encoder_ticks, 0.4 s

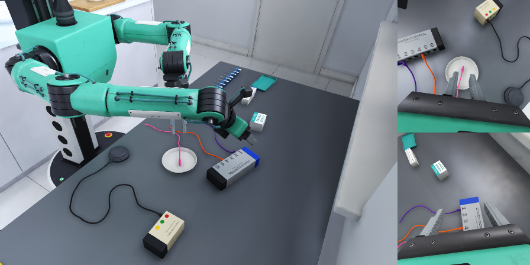R joints 104 24 -106 43 137 -65 128, 858 -189 146, 29 57 -76, 89 -45 0, 88. L joints 99 -6 -85 63 90 -68 11, 668 -235 129, 26 -42 -87, -86 -52 0, 24. Torso joints 424. Camera 967 -825 672, -28 71 -64, 92 39 3
3233,2326,838,2539,3603,1308,3503,88,3169,1983,1080,2764,3069,1273,2177,24,424

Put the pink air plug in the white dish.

done
